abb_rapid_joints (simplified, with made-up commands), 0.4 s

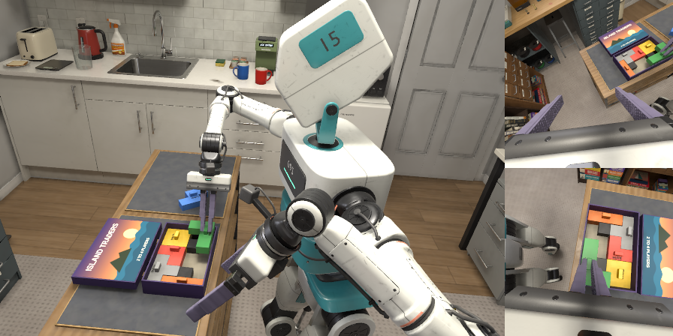R joints 97 55 -99 132 -90 61 2, 360 -100 100, 11 39 -92, 96 -27 0, 11. L joints 57 93 -18 131 -74 83 8, 386 314 301, 54 -24 -81, -55 -83 -13, 128. Torso joints 378. Base. Camera 441 796 854, -20 -83 -51, -98 20 5
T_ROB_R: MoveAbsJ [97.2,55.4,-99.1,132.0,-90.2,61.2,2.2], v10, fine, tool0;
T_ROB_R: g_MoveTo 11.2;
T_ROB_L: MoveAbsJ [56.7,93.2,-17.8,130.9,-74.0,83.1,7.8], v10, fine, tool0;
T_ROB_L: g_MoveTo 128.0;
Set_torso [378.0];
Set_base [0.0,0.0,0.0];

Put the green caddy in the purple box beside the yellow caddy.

T_ROB_R: MoveAbsJ [95.9,56.0,-100.0,132.6,-92.1,60.4,2.4], v30, fine, tool0;
T_ROB_R: g_MoveTo 0.2;
